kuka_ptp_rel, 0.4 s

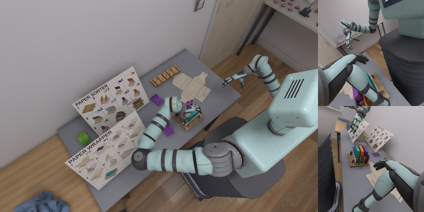R joints 6 37 10 125 125 -123 33, 310 -240 192, -31 25 -92, 63 77 0, 81, tips 12 -22 97, 18 100 97, 4 101 99. L joints 46 64 -49 126 -93 78 136, 276 123 218, -36 -4 -93, -2 100 -3, 81, tips 13 21 97, 18 -100 98, 3 -101 99. Torso joints 337. Base. Camera 66 488 1107, 38 -25 -89, -54 -84 1

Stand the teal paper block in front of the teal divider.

END
